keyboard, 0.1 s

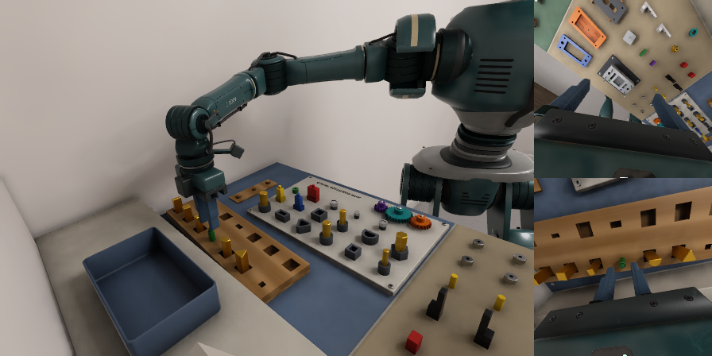R -150 345 520, 1 100 0, 68 -1 -73, 28. L 475 149 194, 0 100 0, -95 0 30, 110. Base. Camera 420, -4 44 90, 100 8 0

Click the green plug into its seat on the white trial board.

R> f7
